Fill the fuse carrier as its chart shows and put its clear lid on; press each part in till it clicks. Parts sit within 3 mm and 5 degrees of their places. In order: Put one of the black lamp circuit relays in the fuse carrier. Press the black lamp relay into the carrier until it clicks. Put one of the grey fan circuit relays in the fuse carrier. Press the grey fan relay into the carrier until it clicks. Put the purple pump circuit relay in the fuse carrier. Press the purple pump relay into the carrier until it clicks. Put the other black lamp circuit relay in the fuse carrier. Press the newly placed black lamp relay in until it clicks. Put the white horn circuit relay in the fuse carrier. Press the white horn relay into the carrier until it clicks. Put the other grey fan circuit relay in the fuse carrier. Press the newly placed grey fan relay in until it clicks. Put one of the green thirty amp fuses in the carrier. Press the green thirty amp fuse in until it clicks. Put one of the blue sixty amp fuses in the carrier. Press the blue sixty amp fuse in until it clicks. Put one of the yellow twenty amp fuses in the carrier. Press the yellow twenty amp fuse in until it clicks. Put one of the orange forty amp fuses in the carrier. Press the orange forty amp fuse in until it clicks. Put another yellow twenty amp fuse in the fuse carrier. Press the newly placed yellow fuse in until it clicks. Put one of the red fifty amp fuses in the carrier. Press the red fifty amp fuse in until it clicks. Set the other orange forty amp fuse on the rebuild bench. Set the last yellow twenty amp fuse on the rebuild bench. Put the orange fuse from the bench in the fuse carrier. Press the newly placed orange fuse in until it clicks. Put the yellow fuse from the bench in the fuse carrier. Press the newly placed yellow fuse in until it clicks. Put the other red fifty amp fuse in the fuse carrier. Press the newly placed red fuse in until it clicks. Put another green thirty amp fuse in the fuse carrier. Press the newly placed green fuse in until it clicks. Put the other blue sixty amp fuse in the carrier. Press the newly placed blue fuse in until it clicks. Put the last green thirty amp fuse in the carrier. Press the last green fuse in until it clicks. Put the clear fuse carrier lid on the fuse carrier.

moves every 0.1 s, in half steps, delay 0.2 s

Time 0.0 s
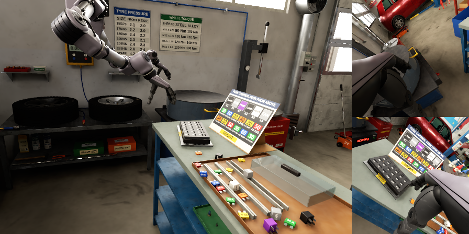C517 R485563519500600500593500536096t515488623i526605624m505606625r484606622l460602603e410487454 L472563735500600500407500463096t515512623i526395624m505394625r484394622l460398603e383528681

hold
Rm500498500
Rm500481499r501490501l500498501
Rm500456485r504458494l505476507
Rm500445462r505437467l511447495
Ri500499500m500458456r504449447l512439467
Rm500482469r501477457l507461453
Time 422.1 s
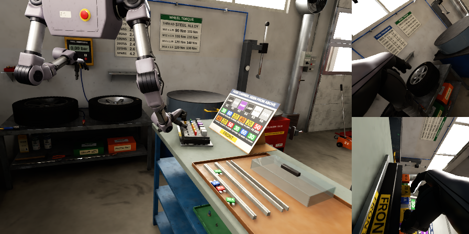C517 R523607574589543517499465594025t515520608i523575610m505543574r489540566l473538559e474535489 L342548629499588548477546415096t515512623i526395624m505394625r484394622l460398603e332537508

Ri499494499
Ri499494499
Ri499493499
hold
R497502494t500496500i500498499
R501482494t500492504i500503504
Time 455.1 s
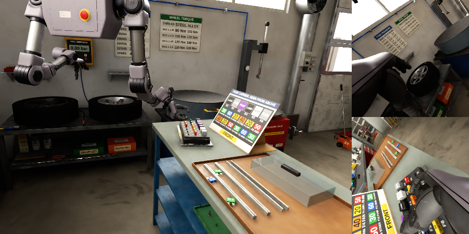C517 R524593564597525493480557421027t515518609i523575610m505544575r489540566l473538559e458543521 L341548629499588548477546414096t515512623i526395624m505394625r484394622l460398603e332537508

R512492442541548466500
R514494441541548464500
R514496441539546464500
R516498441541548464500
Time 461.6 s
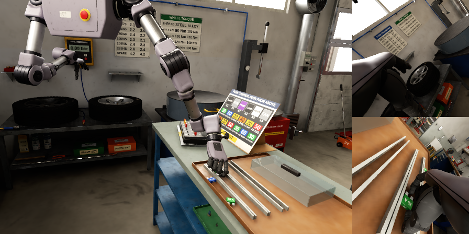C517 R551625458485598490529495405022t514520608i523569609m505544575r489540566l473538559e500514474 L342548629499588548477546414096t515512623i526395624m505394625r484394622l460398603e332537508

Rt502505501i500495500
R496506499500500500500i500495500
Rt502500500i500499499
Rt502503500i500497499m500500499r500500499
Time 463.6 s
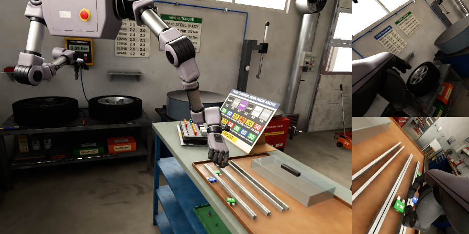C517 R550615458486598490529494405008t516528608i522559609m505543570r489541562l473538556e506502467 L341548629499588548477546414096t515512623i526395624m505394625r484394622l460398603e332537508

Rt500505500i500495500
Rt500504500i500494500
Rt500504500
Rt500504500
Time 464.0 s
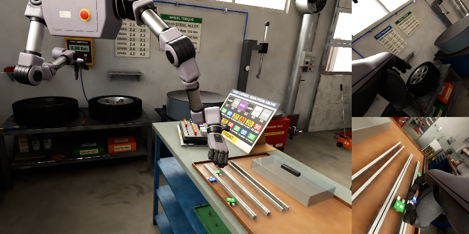C517 R550615458485598490529494405000t516534609i521554610m505544574r489541566l473538559e506502467 L342548629499588548477546414096t515512623i526395624m505394625r484394622l460398603e332537508

Rt500504500
Rt500505500
Rt500505499i500499499
R500490500t500499499i501504499
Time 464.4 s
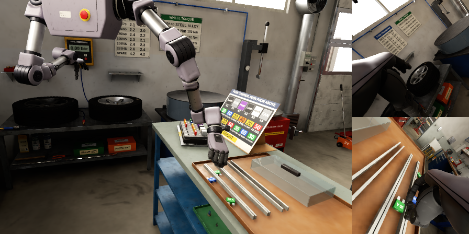C517 R550615458485598490529494405000t516538609i521551610m505544574r489541566l473538559e506502467 L342548629499588548477546414096t515512623i526395624m505394625r484394622l460398603e332537508

R502462500t500494499i501507499
R500454498501502496500t500491500i501510500
R492490497504506489500t500489500i501511500
R480532499510512482500t500489500i501511500
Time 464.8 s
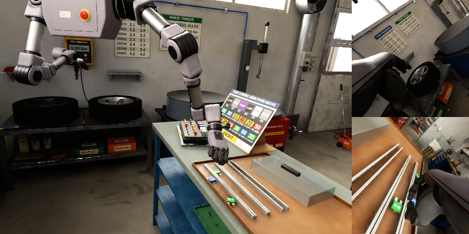C517 R551610458486598490529494405000t516537608i522556609m505544574r489541566l473538559e508498466 L341548629499588548477546414096t515512623i526395624m505394625r484394622l460398603e332537508

R474552502511514478500t500489501i501511500
R482542499509512480500t500491501i501510500
R490524499504506489500t500493501
R498508500501502496500t500496500
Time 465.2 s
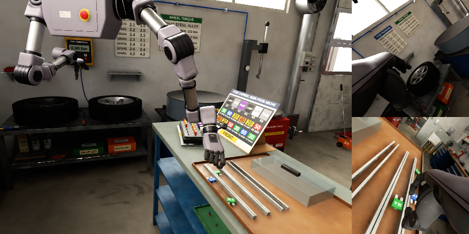C517 R547616458498600496521497402019t516523609i523570610m505544574r489541566l473538559e504499463 L341548629499588548477546414096t515512623i526395624m505394625r484394622l460398603e332537508

Rt500498499
hold
hold
hold
R498500500
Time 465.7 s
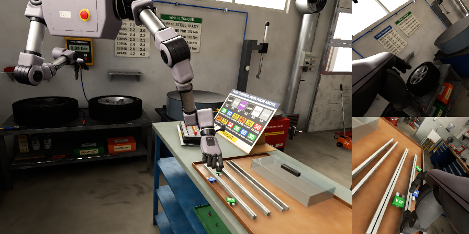C517 R547618458501600498519498402026t516518608i523575609m505544574r489541566l473538559e501502463 L342548629499588548477546414096t515512623i526395624m505394625r484394622l460398603e332537508

hold
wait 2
R510510499500496500500
R522522497500492500500
R528526498
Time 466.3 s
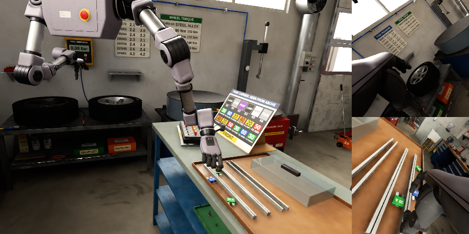C517 R547618458501600498519498402026t516518608i523575609m505544574r489541566l473538559e501502463 L342548629499588548477546414096t515512623i526395624m505394625r484394622l460398603e332537508

R528522498
R520518499
R512516498
R504512499
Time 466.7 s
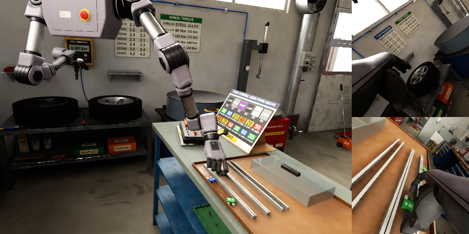C517 R552623458501600498523498403026t516518608i523575609m505544574r489541566l473538559e499508467 L342548629499588548477546414096t515512623i526395624m505394625r484394622l460398603e332537508

R502508500
hold
R500504500
hold
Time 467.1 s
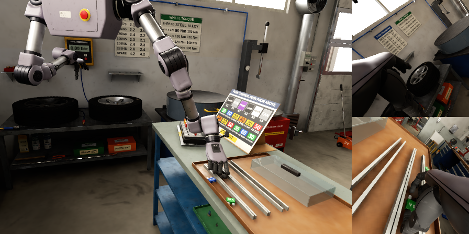C517 R553625457501600498523498403026t515518607i523575609m505544574r489541566l473538559e499512470 L342548629499588548477546414096t515512623i526395624m505394625r484394622l460398603e332537508

hold
Rt501503501i500499500
Rt501506501i500496501
hold
Ri500495501
Ri499495500
R498504502t500503500i499495500
Ri499495500
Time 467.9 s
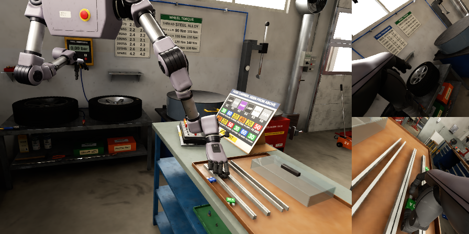C517 R553625457501600498523498403022t515522608i523572610m505544574r489541566l473538559e499512470 L342548629499588548477546414096t515512623i526395624m505394625r484394622l460398603e332537508

Rt500500501i500499500
Rt501501500i500498499m500500499r500500499
Rt501504499i500496498m500500497r500500497l500500498
Rt501505499i500494498
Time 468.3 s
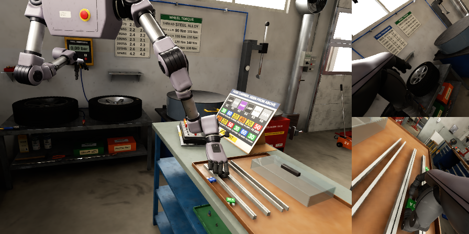C517 R553625457501600498523498403019t515523608i523568610m505544574r489541566l473538559e499512470 L342548629499588548477546414096t515512623i526395624m505394625r484394622l460398603e332537508

Rm500500497r500500497l500500497
Rm500500497r500500497
R498498500t501503500i500496499m500500497l500500498
R498492500t500503500m500500497r500500497l500500498
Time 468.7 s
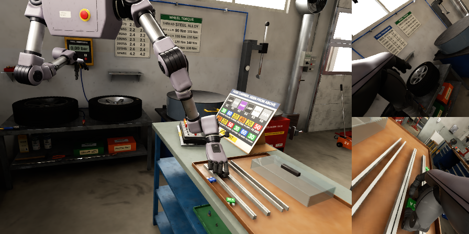C517 R553625457501600498523498403017t515524607i523567609m505544571r489541563l473538557e499512470 L342548629499588548477546414096t515512623i526395624m505394625r484394622l460398603e332537508

R498482500t500503500m500500497r500501498l500501498
R500472500t500504499i500495499
R502460498t501505499m500500498r500501499l500501499
R500456498t501506499i500493498m500501498r500501498l500501498
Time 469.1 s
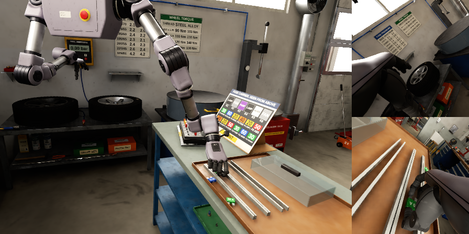C517 R553623458501600498523498403016t515524608i523566609m505544567r488541560l473538554e499510469 L341548629499588548477546414096t515512623i526395624m505394625r484394622l460398603e332537508

R500466500t501507498m500501498
Ri500492497m500501498r500501498l500501498
Rm500500498
hold
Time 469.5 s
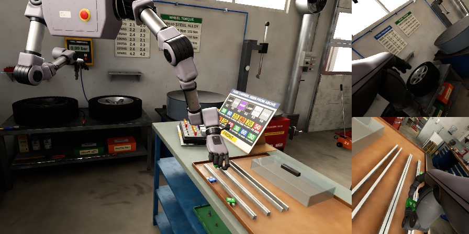C517 R553615457501600497523497403015t515525608i523565610m505545565r488542558l472540552e504500464 L342548629499588548477546414096t515512623i526395624m505394625r484394622l460398603e332537508

R501498504
R502488530496498501500
R504478558492498501500
R504468584490498499500
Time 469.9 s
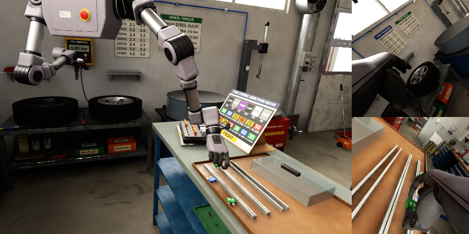C517 R553615458501600498523498403015t515525608i523565610m505545563r488543557l472540551e504500464 L342548629499588548477546414096t515512623i526395624m505394625r484394622l460398603e332537508

R501468593490498499500
R498474599
R495484602498500500500
R490502600502504500500
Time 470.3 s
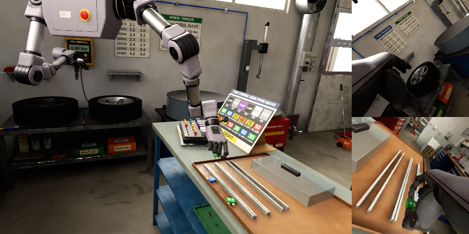C517 R554609472501600491524491403015t515526608i523565610m505545563r488543557l472540551e509499468 L342548629499588548477546414096t515512623i526395624m505394625r484394622l460398603e332537508

R488520597506506499500
R486536587510506501500
R488544570510506501500
R492550542508504501500
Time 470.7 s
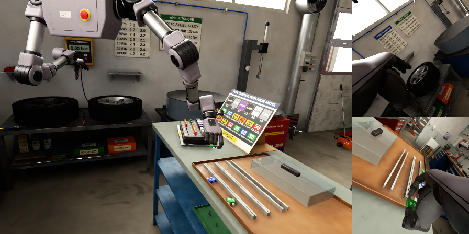C517 R552609493501600492522492403015t515526608i523565610m505545563r488543557l472540551e509506475 L342548629499588548477546414096t515512623i526395624m505394625r484394622l460398603e332537508

R496552517504502499500
R498546500
R498540498
R500530500
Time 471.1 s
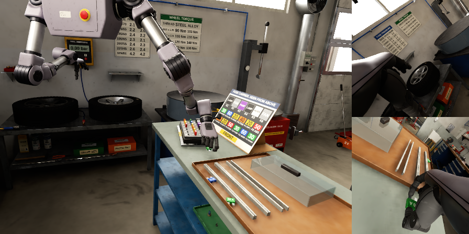C517 R550619503500600498519498402015t515526608i523565610m505545563r488543557l472540551e502519483 L341548629499588548477546414096t515512623i526395624m505394625r484394622l460398603e332537508

R500520500
R502510500
hold
hold
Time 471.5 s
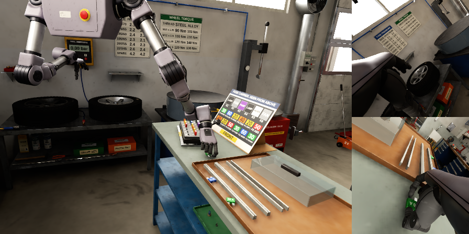C517 R550625503501600498519498402015t515526608i523565610m505545563r488543557l472540551e498524488 L341548629499588548477546414096t515512623i526395624m505394625r484394622l460398603e332537508

Rr500500499
Rt502503499i500497498m500500502r500499501l500499501
Rt501497501i500504500m500499507r500498506l501498505
Rt501493501i501509500m500499507l501498507
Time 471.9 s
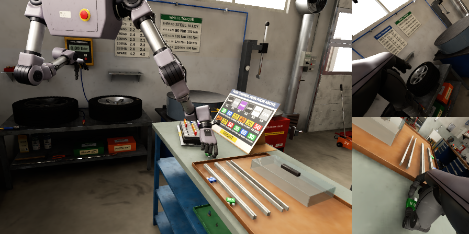C517 R550626503501600498519497402015t514526608i523565610m505545563r488543556l472540551e498524488 L342548629499588548477546414096t515512623i526395624m505394625r484394622l460398603e332537508

Ri501510501m500500506r500499506l500500506
Rt500494500i501509501m500500506r500499505l500500504
Rt500496500i501507501m500500504
Ri500503500l500499501
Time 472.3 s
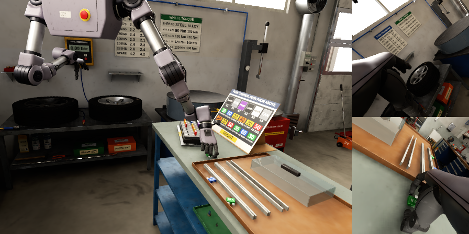C517 R550626503501600498519497402024t516520609i523573609m505544571r489541563l473538558e498524489 L342548629499588548477546414096t515512623i526395624m505394625r484394622l460398603e332537508

R500498500i500499500
R500490500t500499500i500497500
R500480500t500501500
R500466500
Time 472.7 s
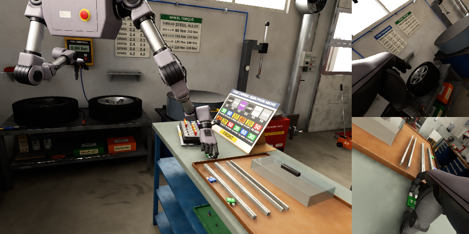C517 R550626503501600498519498402029t515517609i524577610m505544574r489540566l473538560e498524488 L341548629499588548477546414096t515512623i526395624m505394625r484394622l460398603e332537508

R502458500500498500500
R502470498498486502500
R500486498495470505500
R498498498491456505500
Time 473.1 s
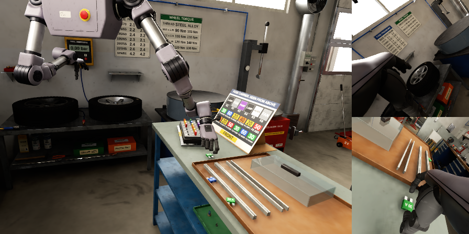C517 R550619503501600498520497402027t516518608i523575610m505544574r489540566l473538560e501520484 L342548629499588548477546414096t515512623i526395624m505394625r484394622l460398603e332537508

R500498498491448505500
R501496496489442508500
R499494494487438508500
R497496494485436506500
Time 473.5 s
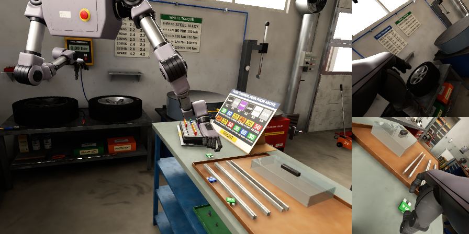C517 R550618502499600491550493414027t516518608i523575610m505544574r489540566l473538560e499519480 L341548629499588548477546414096t515512623i526395624m505394625r484394622l460398603e332537508

R497496494482438505500
R495498497482438505500
R494498499482438505500
R492500499480438505500
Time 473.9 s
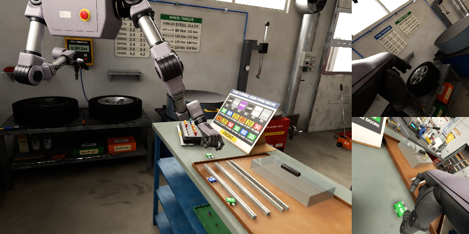C517 R550616500500598479583488445027t516518608i523575610m505544574r489540566l473538560e495518474 L342548629499588548477546414096t515512623i526395624m505394625r484394622l460398603e332537508

R490500501480438505500
R490502501480442505500
R490504499480446503500
R492504499482454503500
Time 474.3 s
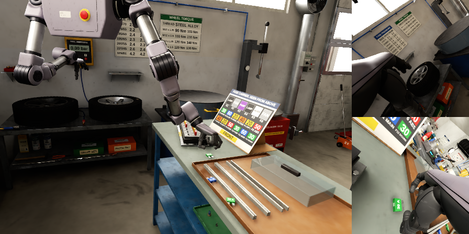C517 R549616500508594467598487488027t516518608i523575610m505544574r489540566l473538560e490517469 L342548629499588548477546414096t515512623i526395624m505394625r484394622l460398603e332537508

R494504499486462502500
R496502499492478501500
hold
hold
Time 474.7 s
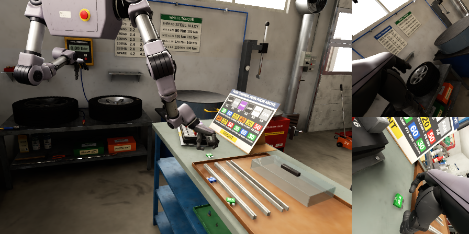C517 R548617500518590460597489520027t516518608i523575610m505544574r489540566l473538560e488516466 L342548629499588548477546414096t515512623i526395624m505394625r484394622l460398603e332537508

hold
R507512503t500502500i500498500
R509526507502500500500i500498499
R512532510t500505499i500495498m500500498r500500498l500500498
R509530509t500501500i500499500m500500501r500501500l500500499
